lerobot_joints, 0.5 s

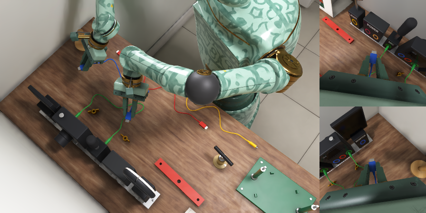R joints 134 40 -129 112 -130 67 -112, 592 -219 176, 58 -6 -81, -12 -99 -1, 19. L joints 130 -3 -121 90 -119 99 -82, 544 39 173, 42 41 -81, 68 -73 -1, 19. Torso joints 254. Base. Camera 644 490 1268, -17 -35 -92, -85 52 -4
{"right_j1.pos": 134.0, "right_j2.pos": 39.8, "right_j3.pos": -129.3, "right_j4.pos": 112.4, "right_j5.pos": -129.7, "right_j6.pos": 67.0, "right_j7.pos": -112.1, "right_grip.pos": 17, "left_j1.pos": 129.6, "left_j2.pos": -2.7, "left_j3.pos": -121.3, "left_j4.pos": 90.3, "left_j5.pos": -118.6, "left_j6.pos": 99.4, "left_j7.pos": -81.7, "left_grip.pos": 17, "t1.pos": 254.4, "forward.pos": 0.0, "left.pos": 0.0, "turn_left.pos": 0.0}

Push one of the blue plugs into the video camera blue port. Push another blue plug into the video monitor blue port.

{"right_j1.pos": 118.8, "right_j2.pos": 39.5, "right_j3.pos": -123.9, "right_j4.pos": 91.4, "right_j5.pos": -118.0, "right_j6.pos": 46.7, "right_j7.pos": -141.4, "right_grip.pos": 0, "left_j1.pos": 118.4, "left_j2.pos": -12.5, "left_j3.pos": -121.9, "left_j4.pos": 68.5, "left_j5.pos": -121.5, "left_j6.pos": 84.7, "left_j7.pos": -98.8, "left_grip.pos": 0, "t1.pos": 254.5, "forward.pos": -0.1, "left.pos": 0.0, "turn_left.pos": 0.0}
